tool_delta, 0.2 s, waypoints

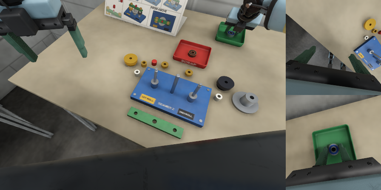R 426 380 573, 22 87 45, 91 -1 -42, 35. L -205 218 242, 0 100 0, 99 0 13, 110. Camera 403, 0 86 50, 100 0 0

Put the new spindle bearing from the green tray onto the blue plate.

R500500500500500500489 L500500500
